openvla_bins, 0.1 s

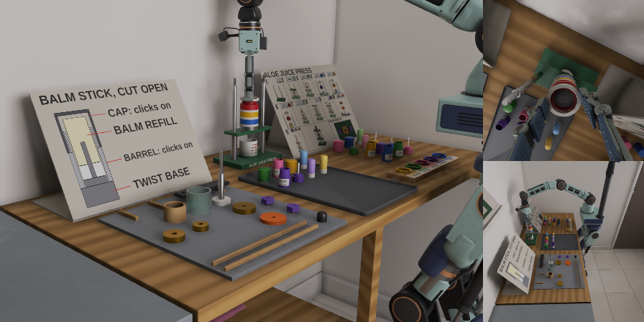R 23 -204 1642, -1 97 23, 4 -23 97, 55. Base. Camera 441, 1 -97 -26

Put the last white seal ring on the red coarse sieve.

128 131 128 128 128 128 87 128 128 128
